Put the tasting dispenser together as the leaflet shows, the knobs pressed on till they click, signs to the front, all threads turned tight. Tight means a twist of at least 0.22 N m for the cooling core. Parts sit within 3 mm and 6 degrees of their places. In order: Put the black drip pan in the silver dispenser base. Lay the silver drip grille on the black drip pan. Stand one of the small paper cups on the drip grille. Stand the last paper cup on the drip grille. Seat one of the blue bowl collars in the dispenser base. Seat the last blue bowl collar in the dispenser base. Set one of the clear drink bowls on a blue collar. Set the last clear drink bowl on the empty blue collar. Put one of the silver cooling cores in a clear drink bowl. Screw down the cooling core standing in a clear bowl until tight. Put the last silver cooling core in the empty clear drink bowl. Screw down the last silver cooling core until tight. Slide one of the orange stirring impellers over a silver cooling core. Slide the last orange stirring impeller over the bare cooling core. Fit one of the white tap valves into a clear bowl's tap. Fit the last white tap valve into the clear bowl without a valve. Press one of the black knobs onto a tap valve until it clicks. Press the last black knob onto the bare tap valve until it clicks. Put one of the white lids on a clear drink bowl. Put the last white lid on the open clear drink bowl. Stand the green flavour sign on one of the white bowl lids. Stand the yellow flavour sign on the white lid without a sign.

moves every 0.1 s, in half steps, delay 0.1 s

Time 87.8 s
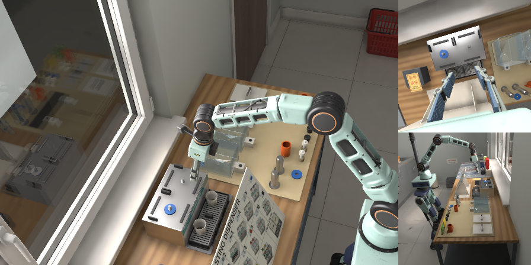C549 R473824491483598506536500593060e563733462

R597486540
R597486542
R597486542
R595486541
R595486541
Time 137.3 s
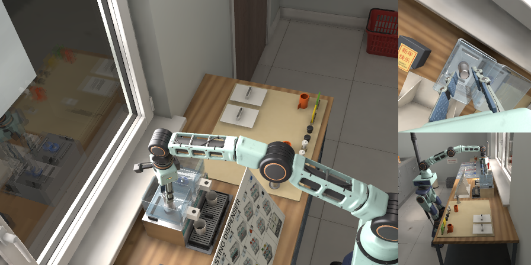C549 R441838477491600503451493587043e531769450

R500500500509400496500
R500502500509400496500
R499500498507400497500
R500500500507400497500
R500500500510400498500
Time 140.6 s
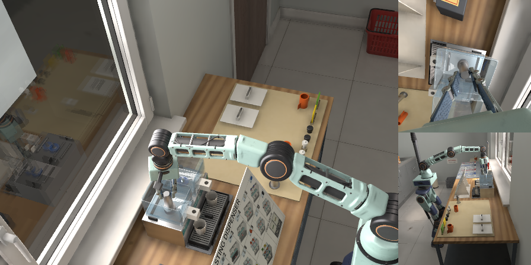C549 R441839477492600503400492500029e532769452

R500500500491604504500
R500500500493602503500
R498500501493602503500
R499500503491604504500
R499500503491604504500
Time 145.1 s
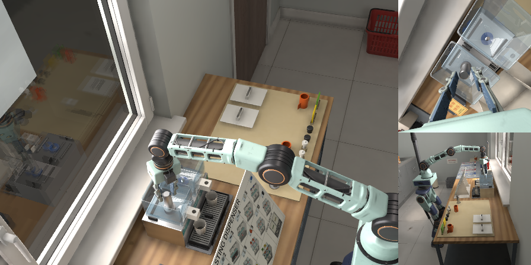C549 R441839477491600503581505559040e531768448

R500500500507396497500
R500502500509398496500
R502502499509398496500
R502500499509398496500
R500498500507398497500
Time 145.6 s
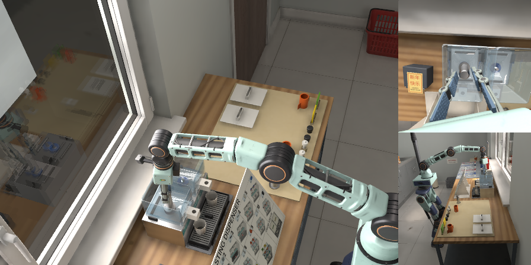C549 R441839477492600503495497600040e531768450

R500500500507396497500
R501502502509394496500
R500500500509396496500
R499500498509396496500
R500500500509398496500
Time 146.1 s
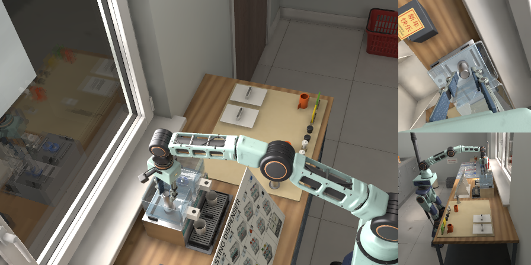C549 R441839477492600503414491550040e532769451

R500500500507396497500
R500500500507398497500
R500500500510396498500
R500500500510398498500
R500498500507396497500
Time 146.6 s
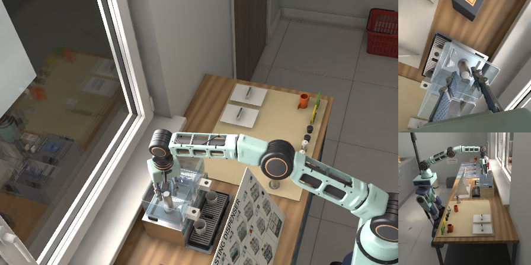C549 R441839477491600503410494456040e532769453

R498502501507402497500
R498500501506440498500
hold
R500500500500498500500
hold
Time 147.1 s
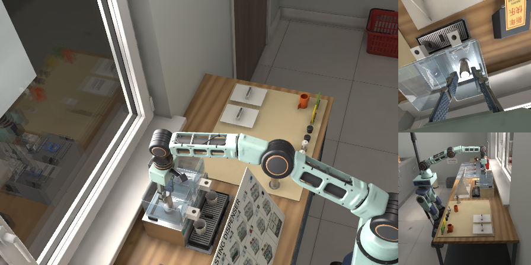C549 R441839477491600503457499410040e532770454

R500500500500500500486
hold
hold
hold
R501500502500508500495
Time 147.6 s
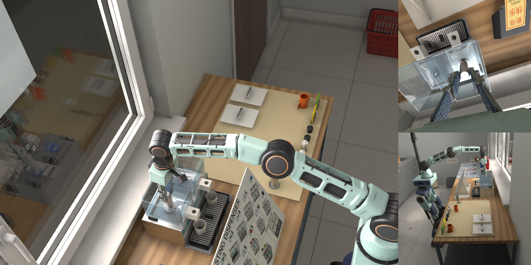C549 R441839477491600503457499410029e532770454

R501500502496544501500
R501500502493584503500
R501500502491600504500
R501500502491604504500
R501500502491604504500
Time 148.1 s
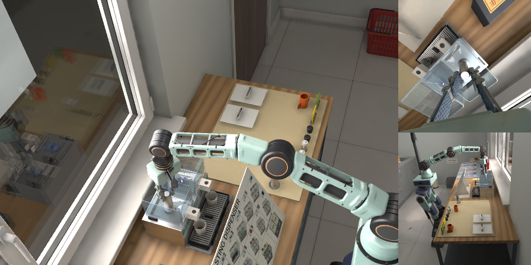C549 R441839477491600503418495443029e532769453

R501500502491604504500e500500500
R501500502491604504500
R501500502491602504500
R501500502493602503500
R501500502493604503500
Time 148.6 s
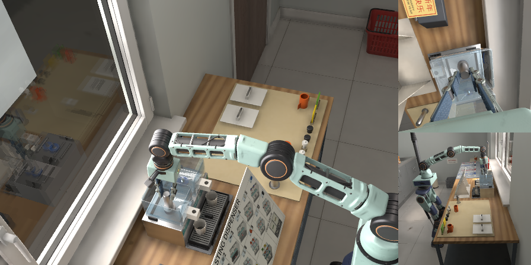C549 R441839477491600502408491538029e532769452

R501500502493606503500
R501500502493604503500
R501500502491602504500
R501500502491602504500
R499500503493604503500
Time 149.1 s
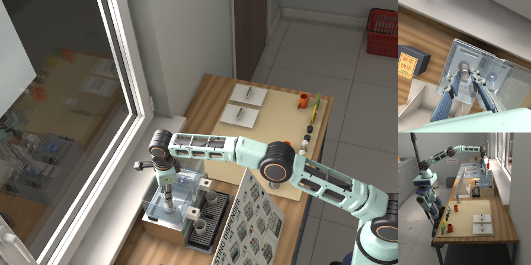C549 R441839477491600503482496598029e532768450

R499498503493604503500
R499498503491604504500
R499498503491604504500
R499500503491604504500
R499500503491606505500
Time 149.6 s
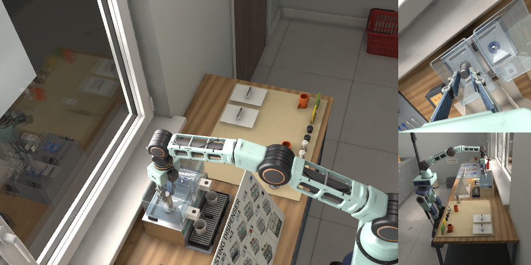C549 R441839477492600503572504570029e530769448

R501500504493604505500
R501500504493602503500
R500500504491604504500
R501500504491604505500
R501500504493604505500
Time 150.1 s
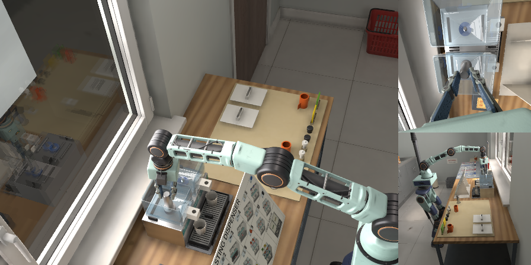C549 R441839477492600502597508477029e530769446

R501500504493604503500
R501500504493604503500
R501500504493602503500
R501500502493602503500
R501500502493598503500
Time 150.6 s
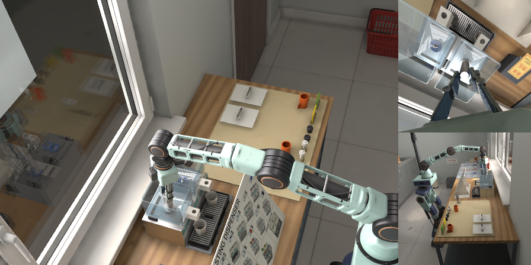C549 R441839477491600503534506406029e529768444

R501500502496562501500
hold
hold
hold
R501498504500500500511
